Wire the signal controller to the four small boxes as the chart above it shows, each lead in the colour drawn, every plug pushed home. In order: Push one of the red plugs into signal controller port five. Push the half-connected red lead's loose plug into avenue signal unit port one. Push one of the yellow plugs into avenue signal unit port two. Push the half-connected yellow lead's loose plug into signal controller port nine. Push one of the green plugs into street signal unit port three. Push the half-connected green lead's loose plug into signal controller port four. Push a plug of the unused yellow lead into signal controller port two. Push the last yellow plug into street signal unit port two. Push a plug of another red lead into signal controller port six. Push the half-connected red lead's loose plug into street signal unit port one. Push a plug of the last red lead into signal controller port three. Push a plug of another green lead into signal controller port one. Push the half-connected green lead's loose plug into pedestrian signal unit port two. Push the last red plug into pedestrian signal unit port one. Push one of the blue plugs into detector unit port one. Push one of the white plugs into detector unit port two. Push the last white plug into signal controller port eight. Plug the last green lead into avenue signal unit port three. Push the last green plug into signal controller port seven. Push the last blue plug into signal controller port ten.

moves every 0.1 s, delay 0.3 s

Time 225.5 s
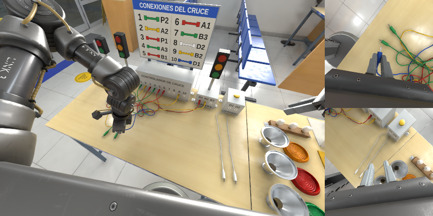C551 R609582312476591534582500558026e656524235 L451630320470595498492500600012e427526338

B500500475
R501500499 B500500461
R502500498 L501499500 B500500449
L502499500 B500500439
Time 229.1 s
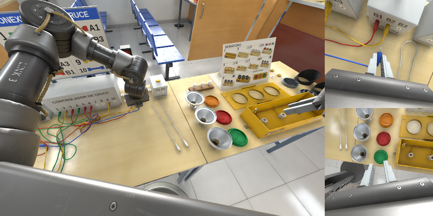C551 R609582312476591535582500558026e656524235 L472634364489593534595500530012e432532340

L530500508501500500500
L529500508
L529500508
L528501509
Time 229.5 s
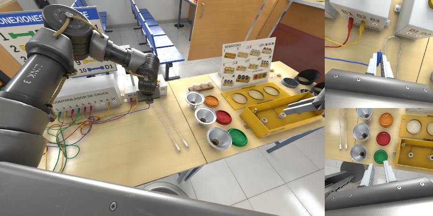C551 R609582312476591534582500558026e655524235 L485634369491593535596500526012e442534340

L527504511
L520509515
L512514518
L504516517
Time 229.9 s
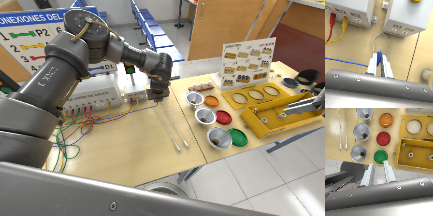C551 R609582312476591534582500558026e656524235 L497634373490593535597500526012e453537340

L500515514
L498509508
L498503503
hold
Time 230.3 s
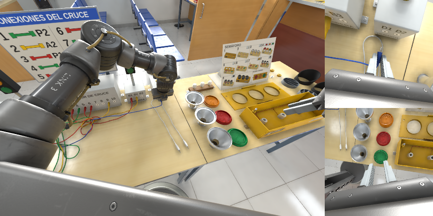C551 R609582312476591534582500558026e656524235 L500640379491593535597500526012e458542339

hold
hold
hold
hold
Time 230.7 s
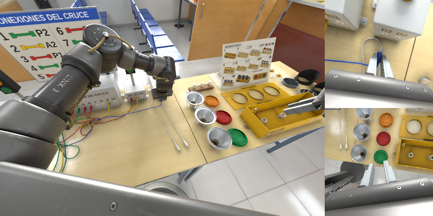C551 R609582312476591535582500558026e656524235 L499641380491593535597500526012e457543340

L501500500
hold
L501500500
hold
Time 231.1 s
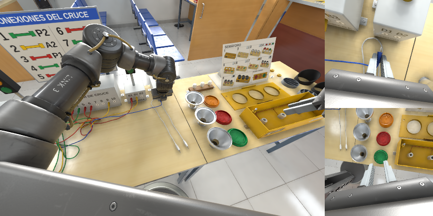C551 R609582312476591534582500558026e656524235 L499641380491593535596500526012e457543340

hold
hold
hold
hold
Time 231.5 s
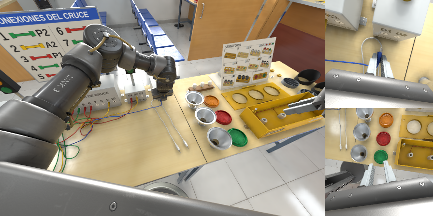C551 R609582312476591534582500558026e656524235 L500641380491593535596500526012e458543339

L500500501
L498500508
L496500514499501500500
L495500517
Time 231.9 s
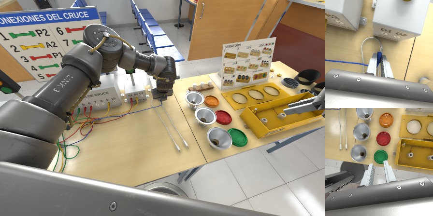C551 R609582312476591534582500558026e656524235 L500641380491593535596500526012e458543339

L495500516e497506501
L496500513e496508501
L497499510e496507501
L497500509e497507501
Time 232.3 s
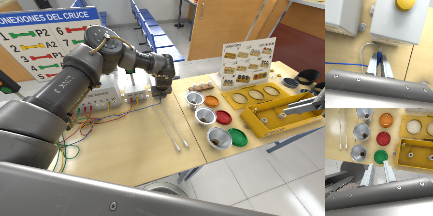C551 R609582312476591534582500558026e656524235 L498641386491594534597500525012e457545340

L498499511e500503500
L496500513
L496500514
L496500512
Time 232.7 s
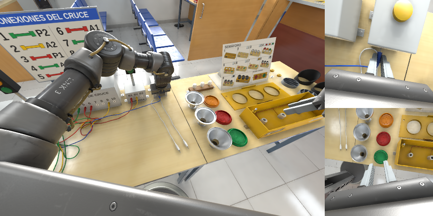C551 R609582312476591535582500558026e656524235 L497642390491594534597500525012e457548340

hold
hold
hold
L499500502
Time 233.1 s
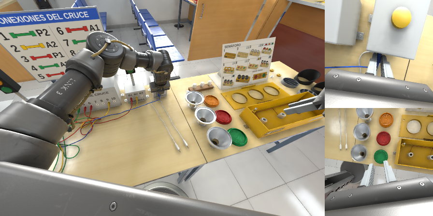C551 R609582312476591535582500558026e656524236 L497641392491594533597500525012e457548340

L500500498
hold
L500499498
L500499498
hold
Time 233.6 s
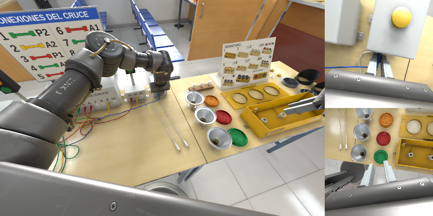C551 R609582312476591534582500558026e656524235 L497641391491593535597500525012e457547340

L501499498
L501499498500500500513
hold
L500499498
L500499499
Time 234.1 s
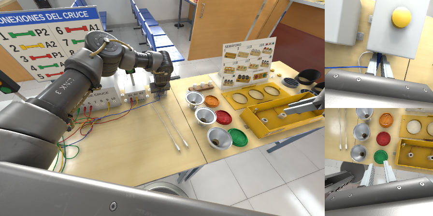C551 R609582312476591534582500558026e656524235 L497641391491593535597500525012e457547340

hold
L500500500
hold
hold
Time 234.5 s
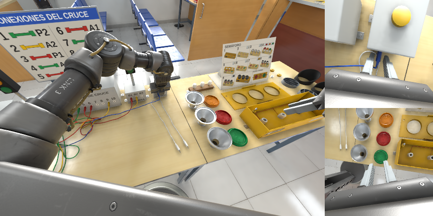C551 R609582312476591535582500558026e656524235 L497641391491593535597500525025e457547340

L501489495
L503477488
L509468473500504500500
L513470460500511500500
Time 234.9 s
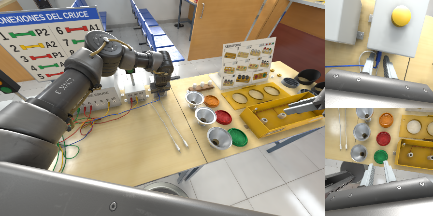C551 R609582312476591534582500558026e656524235 L497640390491593534597500525025e456546340

L516480461501523500500
L517494468502534500500
L517503473503541500500e480491501
L517504474503543499500
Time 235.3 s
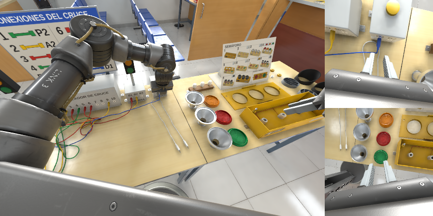C551 R609582312476591535582500558026e655524235 L501628378497593537599500510025e451536340

L517503474502543499500
L517503473502542498500
L517503472502542498500
L516503471502543497500
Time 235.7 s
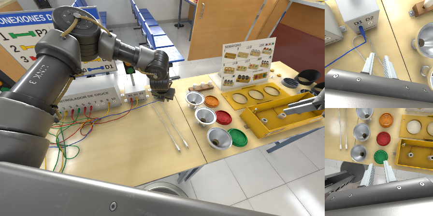C551 R609582312476591534582500558026e656524235 L508630367518591536589500454025e443534340

L516503471501542497500e483504500
L516503471501542497500e488503500
L516503470500543497500
L515503470500543496500
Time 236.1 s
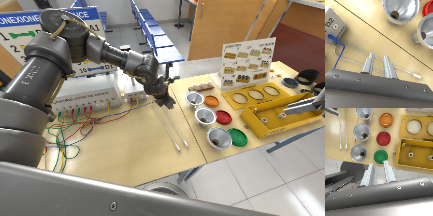C551 R609582312476591534582500558026e656524235 L515631355538590522548500412025e435536341

L513503470499542496500
L512503469499542496500
L512503470499542497500e523498500
L512503469499542497500
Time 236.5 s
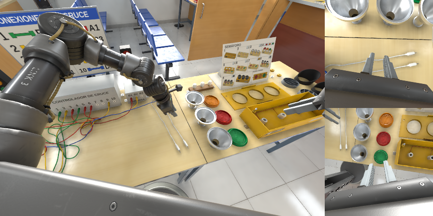C551 R609582312476591534582500558026e656524235 L521632343548588496491500400025e434538341

L512502470498542497500
L510504470498542498500
L507509474498538498500e540506496
L506515479498531499500e536514496
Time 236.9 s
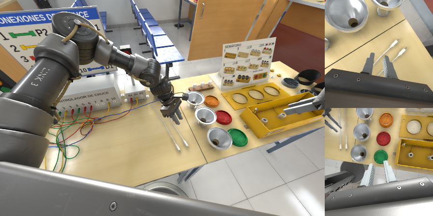C551 R609582312476591534582500558026e656524235 L525633330540586467437500422025e445537341

L503520487498519499500e525519497
L501520495e514515498
L499513499500501500500e504509500
Le501503500
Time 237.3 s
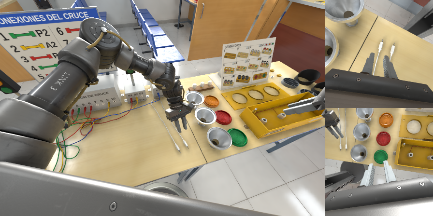C551 R609582312476591534582500558026e655524235 L528639322524584451410500457025e459541339

L500500500
hold
hold
L504504492
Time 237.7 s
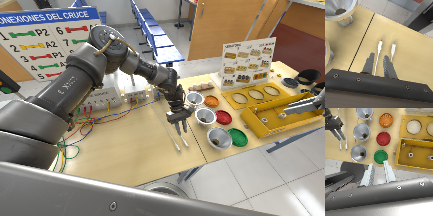C551 R609582312476591534582500558026e656524235 L528642321523584450409500458025e461544339

L507509484
L509516477500501500500
L510519478
L507519485
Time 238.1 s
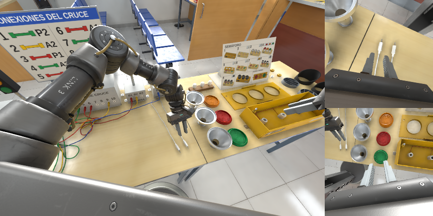C551 R609582312476591534582500558026e656524235 L529644318523584450409500458025e462545339

L503516494
L500509499
hold
hold
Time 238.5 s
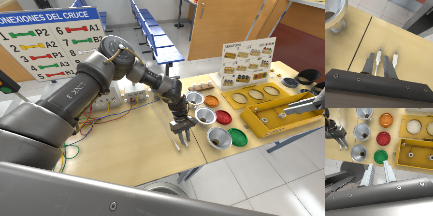C551 R609582312476591534582500558026e655524235 L532651312523584450409500458025e465551338

L500500500500500500475
hold
hold
hold
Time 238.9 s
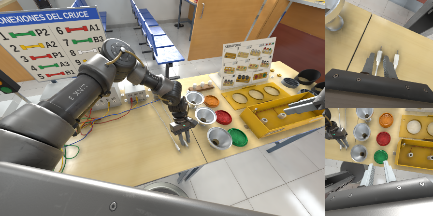C551 R609582312476591535582500558026e656524235 L532652312523584450409500458025e466552338

hold
hold
hold
hold
L500487500
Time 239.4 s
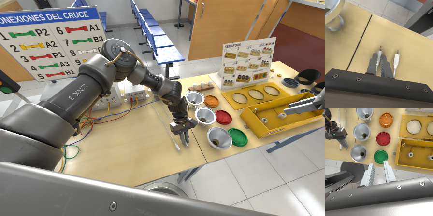C551 R609582312476591534582500558026e656524235 L532652312523584450409500458012e466552338

L500473500500499500500
L499459503500496500500
L498455506500491500500
L497466517500478500500
L495485527499465500500
